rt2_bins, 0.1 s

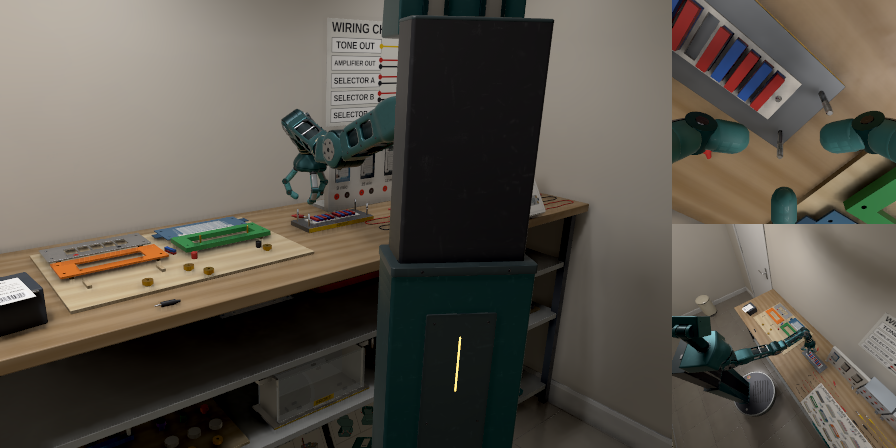R 654 200 85, 3 8 -100, -67 74 4, 52, tips 0 -34 139, 30 17 139, -30 17 139. Base. Camera -945 291 503, 95 -11 -29, -11 -99 2

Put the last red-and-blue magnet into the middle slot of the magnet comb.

0 127 130 129 134 120 91 165 128 128 128 128 128 128 128 128 128 128 128 128
